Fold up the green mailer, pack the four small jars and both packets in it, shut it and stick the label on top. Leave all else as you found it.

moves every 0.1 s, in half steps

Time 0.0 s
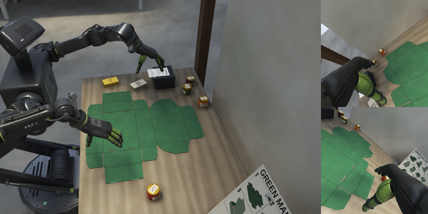C542 R445703433500600500598500518096t515488623i521606624m504606625r487607622l472604602e353661395 L485691535500600501402500481096t515512623i521394624m504394625r487393622l472396602e417673585

R499498502 L499498502
R499494502 L499496502
R499488502e500490500 L498488501e499490498
R498478501e500480500 L498478501e499478498
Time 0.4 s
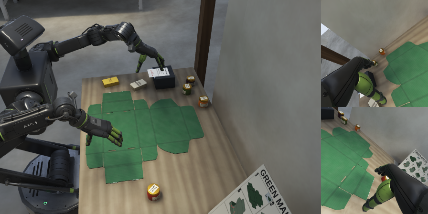C542 R445702433500600500598500518096t515488623i521606624m504606625r487607622l472604602e353660395 L485689535500600501402500481096t515512623i521394624m504394625r487393622l472396602e417672585

R498468501e500470500 L499466502e499468498
R499458502e500464500 L499460502e499462498
R501450502e500460500 L498452501e501456496
R501450502e500460500 L498450501e500456494
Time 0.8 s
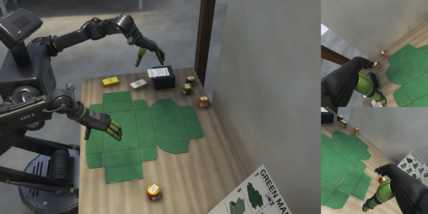C542 R445692433500600500598500518096t515488623i521606624m504606625r487607622l472604602e353652396 L485680535500600501402500481096t515512623i521394624m504394625r487393622l472396602e417664585

R499456502e500462500 L499454502e499458496
R497458503e500464500 L499460502e499462498
R499460502e499464498 L499462502e500464500
R498460501e499462498 L499460502e502462499
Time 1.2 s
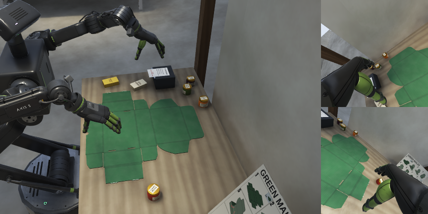C542 R445684433500600500598500518096t515488623i521606624m504606625r487607622l472604602e353644396 L485672535500600501402500481096t515512623i521394624m504394625r487393622l472396602e417655585

R498456501e500458500 L499454502e499456498
R499454502e500458500 L499456502e499458498
R499456502e500460500 L497458503e499460498
R497458503e500462500 L497460503e499462498
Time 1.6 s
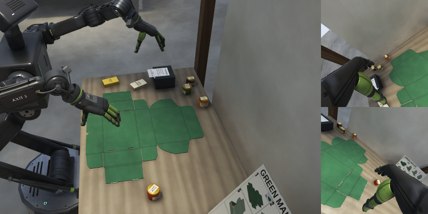C542 R445674433500600500598500518096t515488623i521606624m504606625r487607622l472604602e353634396 L485662535500600501402500481096t515512623i521394624m504394625r487393622l472396602e417646585

R497460503e499464498 L499460502e499460498
R498458501e499462498 L498458501e501460498
R498456501e500458500 L496456501e501458498
R499456502e500458500 L496456501e499458498
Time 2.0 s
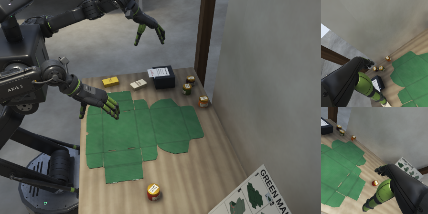C542 R445666433500600500598500518096t515488623i521606624m504606625r487607622l472604602e353626396 L485654535500600501402500481096t515512623i521394624m504394625r487393622l472396602e417637585

R497458503e500460500 L497458503e499458498
R497458503e499462498 L499458502e499460498
R496458501e499460498 L499458502e501460498
R498454501e500458500 L496454501e501456498
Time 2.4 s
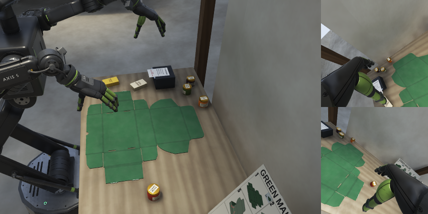C542 R445657433500600500598500518096t515488623i521606624m504606625r487607622l472604602e353617395 L486644535500600501402500481096t515512623i521394624m504394625r487393622l472396602e417628585

R499454502e500458500 L496456501e499456498
R497458503e500460500 L497458503e499460498
R497462503e499462498 L497462503e502464499
R498470501e499464498 L496470501e502468501
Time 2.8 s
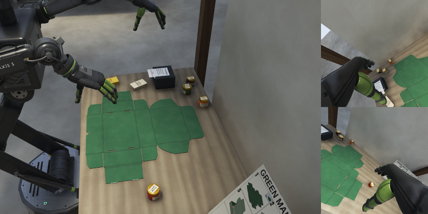C542 R445648433500600500598500518096t515488623i521606624m504606625r487607622l472604602e353607396 L485635535500600501402500481096t515512623i521394624m504394625r487393622l472396602e417619585

R498482501e499476498 L496482501e501480502
hold
R497496503
hold
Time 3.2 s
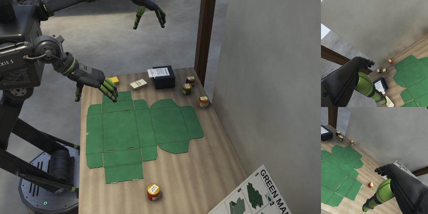C542 R445647433500600500598500518096t515488623i521606624m504606625r487607622l472604602e352604395 L485635535500600501402500481096t515512623i521394624m504394625r487393622l472396602e417617586

hold
hold
E503500
E522498
E551494
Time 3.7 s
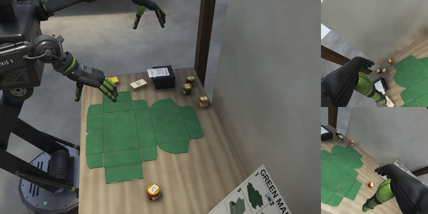C542 R445647433500600500598500518096t515488623i521606624m504606625r487607622l472604602e353604395 L485634535500600501402500481096t515512623i521394624m504394625r487393622l472396602e417617586

E579491
E590490
E579492
E551495
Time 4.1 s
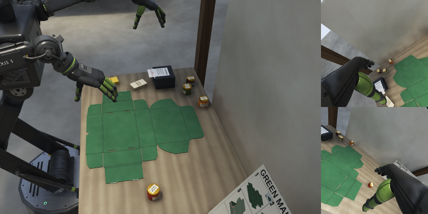C542 R445647433500600500598500518096t515488623i521606624m504606625r487607622l472604602e353604395 L485634535500600501402500481096t515512623i521394624m504394625r487393622l472396602e417617586

hold
hold
hold
hold
hold
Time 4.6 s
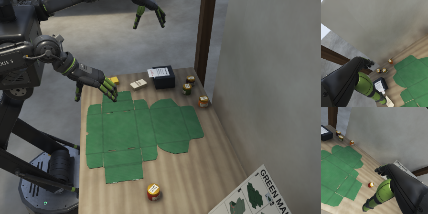C542 R445647433500600500598500518096t515488623i521606624m504606625r487607622l472604602e353604395 L485634535500600501402500481096t515512623i521394624m504394625r487393622l472396602e417617586

hold
Lt500504498m500508500r500505500l500506503
Lm500513501r499513503l498511505
Lt500503499m499513501r498513503l497512505
Lm498512500r496514502l497512504
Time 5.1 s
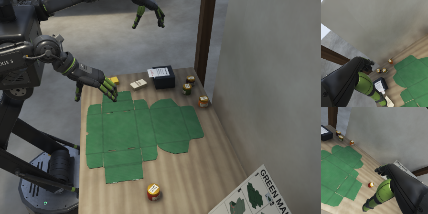C542 R445647433500600500598500518096t515488623i521606624m504606625r487607622l472604602e353604395 L485634535500600501402500481096t515516622i521394624m503407626r486406624l469407607e417617586

Lm500513499r497514501l498512503
Lm501513499r499514500l498512503
Lm502513498r501513499l499512502
Lm501512497r502513499l500512501
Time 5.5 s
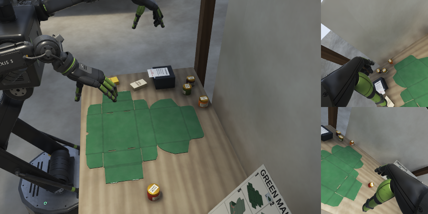C542 R445647433500600500598500518096t515488623i521606624m504606625r487607622l472604602e353604395 L485634535500600501402500481092t515516622i521394624m504424624r484423624l467423611e417617586

Lm501512497r502513498l502511500
Lm500512496r502512497l503511500
Lm500511495r502512496l504510499
Lm500511495r501512496l504510498
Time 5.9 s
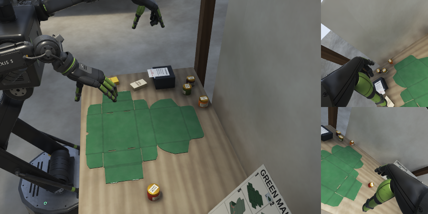C542 R445647433500600500598500518096t515488623i521606624m504606625r487607622l472604602e352604395 L485634535500600501402500481086t515516622i521394624m505437620r487437621l470435611e417617586

Lm500511494r501512495l504510498
Lm500510494r501511495l504510497
L495496503m500510493r502511494l504510496
Lm500509493r502510493l504509496
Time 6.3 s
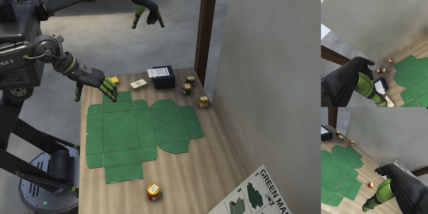C542 R445647433500600500598500518096t515488623i521606624m504606625r487607622l472604602e352604395 L485634535500600501402500481078t515516622i521394624m505452611r489454614l476450606e417617586

L495496503m501509492r502510493l504509495
Lm500508492r501509492l503509495
Lm500508492r501509492l503509494
Lm500507491r501508492l504508494
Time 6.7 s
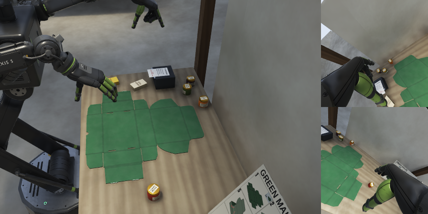C542 R445647433500600500598500518096t515488623i521606624m504606625r487607622l472604602e352604395 L485634535500600501402500481073t515516622i521394624m505462601r490466603l479461600e417617586

Rt500496499m500489501r500494501l500493504 Lm500506491r501508491l504508493
Rm500487501r499487503l497489506 Lm500506491r501507491l504507493
Rm499487501r497486503l497488505 Lm500505491r501506491l504506493
Rm499487500r496486502l497488505 Lm500505491r501505491l504504494
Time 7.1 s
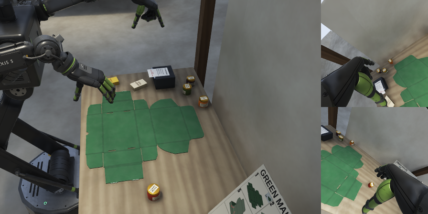C542 R445647433500600500598500518096t515484622i521606624m503592626r485593625l469592608e352604395 L485634535500600501402500481069t515516622i521394624m505470589r492475592l481470592e417617586

Rm500487499r498486501l498488504 Lm500503492r500503493l503502495
Rm501487499r500487500l498488503 Lm500501493r500502494l503501496
Rt500499500m501487498r501487499l499488502 Lr500501495l503500496
Rm501488497r501487498l501488501 Lm501499496r500500496l503500496
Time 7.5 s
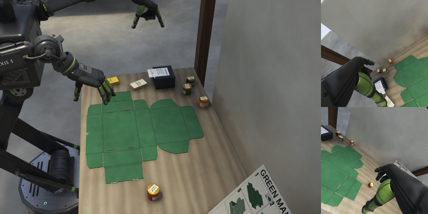C542 R445647433500600500598500518091t515484622i521606624m504575625r485576624l467577612e352604395 L485634535500600501402500481068t515516622i521394624m505471580r492477584l482472586e417617586

Rm501488497r501487498l503489501 Lm501499496r500500496l503500496
Rm500488496r502488497l504489500 Lm500499496r500499496l503500496
Rm500488495r502488496l504489499 Lm500498497r499499496l503500496
Rm500489495r502488496l504489499 Lm500498497r499499497l503500496
